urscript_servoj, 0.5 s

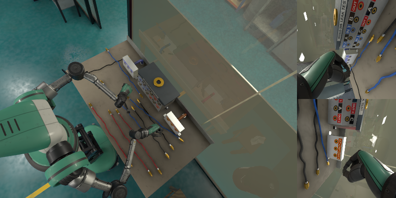R joints 35 52 -39 113 7 -73 -3, 561 -321 191, 37 -72 -59, 88 47 -2, 0, tips 16 40 121, 17 51 122, 7 44 73, -10 40 65, -21 39 58. L joints 93 17 -101 90 43 -105 60, 529 106 193, -5 66 -75, -100 -7 0, 0, tips 16 -40 122, 17 -51 122, 6 -44 73, -10 -40 65, -21 -39 59. Torso joints 340. Base. Camera 296 -366 1354, 28 25 -93, 81 -57 9
servoj([0.6174, 0.9050, -0.6727, 1.9807, 0.1218, -1.2820, -0.0450]) # right
rq_move(255) # right
set_thumb([0.016, 0.040, 0.121]) # right
set_index([0.017, 0.051, 0.122]) # right
set_middle([0.007, 0.044, 0.073]) # right
set_ring([-0.010, 0.040, 0.065]) # right
set_little([-0.021, 0.039, 0.058]) # right
servoj([1.6197, 0.2992, -1.7607, 1.5687, 0.7591, -1.8364, 1.0551]) # left
rq_move(255) # left
set_thumb([0.016, -0.040, 0.122]) # left
set_index([0.017, -0.051, 0.122]) # left
set_middle([0.006, -0.044, 0.073]) # left
set_ring([-0.010, -0.040, 0.065]) # left
set_little([-0.021, -0.039, 0.059]) # left
set_torso([0.340])
set_base([0.000, 0.000, 0.0000])

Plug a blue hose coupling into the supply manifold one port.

servoj([0.6513, 0.8309, -0.6959, 1.8923, 0.0418, -1.3417, -0.0070]) # right
rq_move(238) # right
set_thumb([0.015, 0.032, 0.124]) # right
set_index([0.015, 0.062, 0.125]) # right
set_middle([0.006, 0.044, 0.074]) # right
set_little([-0.021, 0.039, 0.059]) # right
servoj([1.3690, -0.0671, -1.8606, 0.9845, 0.5664, -1.7505, 0.9526]) # left
rq_move(239) # left
set_thumb([0.015, -0.031, 0.125]) # left
set_index([0.015, -0.062, 0.125]) # left
set_middle([0.006, -0.044, 0.075]) # left
set_ring([-0.010, -0.040, 0.066]) # left
set_little([-0.021, -0.039, 0.060]) # left
set_torso([0.338])
set_base([0.000, 0.000, 0.0001])
